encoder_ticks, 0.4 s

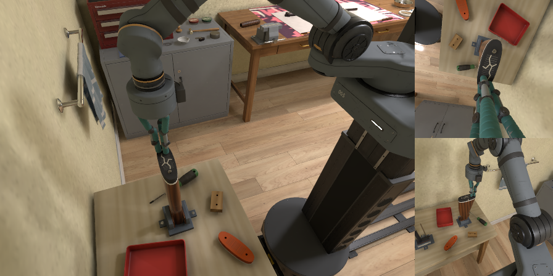R joints 20 -21 48 79 -17 63 -168, 650 -49 285, 0 0 -100, 47 88 0, 8. Torso joints 926. Base. Camera 656 417 777, -19 -68 -71, -96 27 0
2280,1808,2589,2946,1856,2763,136,8,926,0,0,2048

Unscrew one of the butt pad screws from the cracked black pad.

2260,1834,2588,2948,1856,2768,331,23,926,0,0,2048
